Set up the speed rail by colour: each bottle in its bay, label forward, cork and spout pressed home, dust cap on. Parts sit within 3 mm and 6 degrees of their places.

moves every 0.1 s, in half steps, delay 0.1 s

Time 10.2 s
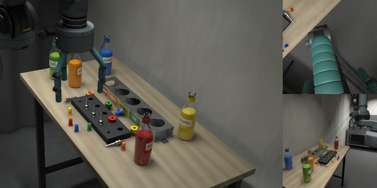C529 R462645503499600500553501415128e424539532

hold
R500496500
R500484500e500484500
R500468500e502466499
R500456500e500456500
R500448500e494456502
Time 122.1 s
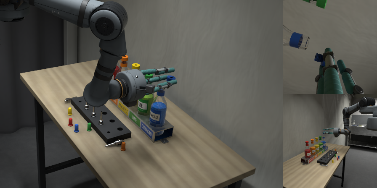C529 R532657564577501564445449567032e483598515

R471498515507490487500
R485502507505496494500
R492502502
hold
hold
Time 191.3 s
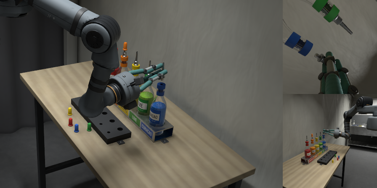C529 R528656568573488567432487572015e479607516

R499516504
R501514502
R500512500499500503500
R499512498
R500510500
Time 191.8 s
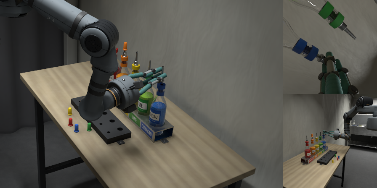C529 R528660568573488567432487572015e478610517

R500510500
R498510501
R498508501
R500506500
hold
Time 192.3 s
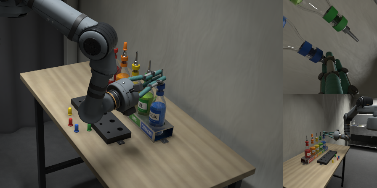C529 R528662568573488567432486572015e477612517

hold
hold
R500506500
R500512500
R500516500
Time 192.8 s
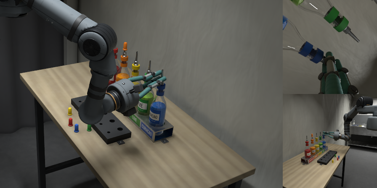C529 R528662568573487567431487572015e476613517

R500522500
hold
hold
hold
R501510502
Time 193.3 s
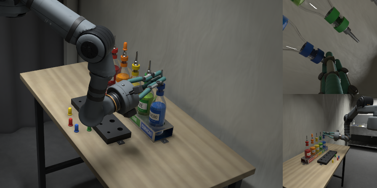C529 R527663568572486567431488571014e476615517

R500502500500502506523
R500500500
hold
hold
hold
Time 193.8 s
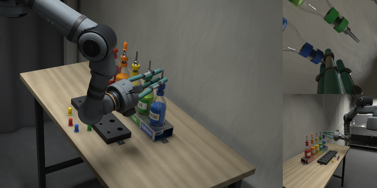C529 R527662569573488567432486572037e477613517

hold
R502498499
R502486499
R500470500
R500444500
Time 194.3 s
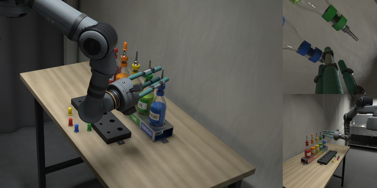C529 R528659568573488567432486572038e478609517

R500422500
R500412500
R501414502500498500500
R508428506502500508500
R517446507505504522500
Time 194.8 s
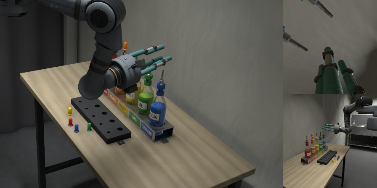C529 R528637569574491566433484573038e482586516

R528466508507510537500
R535482506508518554483
R530500497508528567500
R517516488508536573500
R492536481507540575500
